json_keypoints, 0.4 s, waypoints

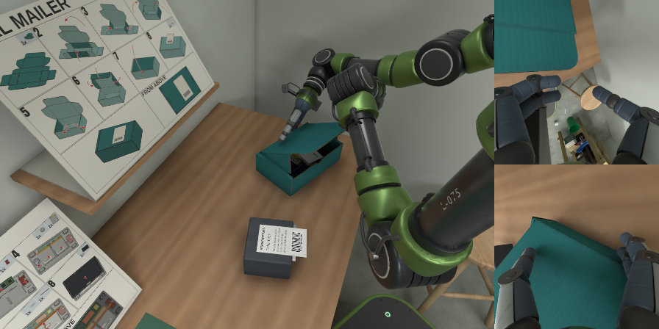R 652 -22 95, 7 49 -87, 54 -75 -38, 126, tips 0 -72 146, 12 71 147, -12 71 147. L 467 -118 204, 18 -36 -92, 4 -93 37, 42, tips 0 30 130, 12 -29 131, -12 -29 130. Camera 62 541 740, 59 -41 -70, -58 -82 -1
{"right": {"points": [642.8, -80.9, 199.6, 612.5, 33.1, 123.3, 690.6, -76.7, 67.6], "thumb": [0.0, -72.1, 145.9], "index": [11.5, 70.9, 146.7], "middle": [-11.5, 70.6, 146.9]}, "left": {"points": [445.7, -75.4, 313.9, 468.1, -147.1, 215.4, 465.6, -89.5, 192.4], "thumb": [0.0, 30.5, 129.7], "index": [11.5, -28.8, 130.7], "middle": [-11.5, -28.6, 130.1]}}

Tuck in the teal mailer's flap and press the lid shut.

{"right": {"points": [640.3, -80.5, 197.7, 610.0, 33.3, 121.4, 688.0, -76.3, 65.8], "index": [11.5, 70.8, 146.8], "middle": [-11.5, 70.4, 147.1]}, "left": {"points": [464.4, -73.5, 317.2, 475.9, -146.6, 217.7, 470.8, -88.7, 194.3], "thumb": [0.0, 31.1, 129.7], "index": [11.5, -28.7, 130.7], "middle": [-11.5, -28.6, 131.0]}}
